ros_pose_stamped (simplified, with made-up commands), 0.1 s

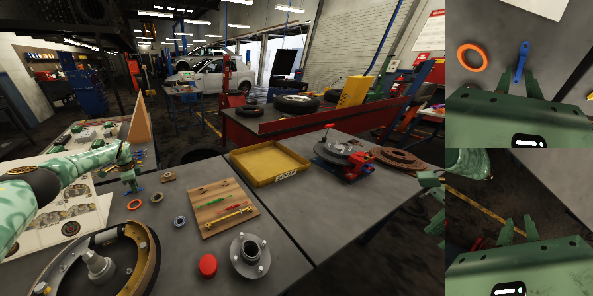R 444 -392 1064, 0 -1 -100, 100 -1 0, 24. L 541 542 879, 0 0 -100, 74 67 0, 29. Base. Head 14 31. Camera 155 22 1395, 83 21 -51, 25 -97 0
right_pose: {position: {x: 0.4442, y: -0.3925, z: 1.0645}, orientation: {x: 0.711, y: 0.703, z: -0.004, w: 0.001}}
right_gripper: {position: 0.0239}
left_pose: {position: {x: 0.5413, y: 0.5424, z: 0.8790}, orientation: {x: 0.407, y: 0.913, z: -0.001, w: 0.001}}
left_gripper: {position: 0.0289}
base: {forward: 0.0000, left: 0.0000, turn_left: 0.000}
head: {pan: 0.251, tilt: 0.534}

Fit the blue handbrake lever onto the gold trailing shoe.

right_pose: {position: {x: 0.4442, y: -0.3924, z: 1.0645}, orientation: {x: 0.711, y: 0.703, z: -0.003, w: 0.001}}
left_pose: {position: {x: 0.5408, y: 0.5424, z: 0.8784}, orientation: {x: 0.407, y: 0.913, z: -0.001, w: 0.001}}
left_gripper: {position: 0.0000}
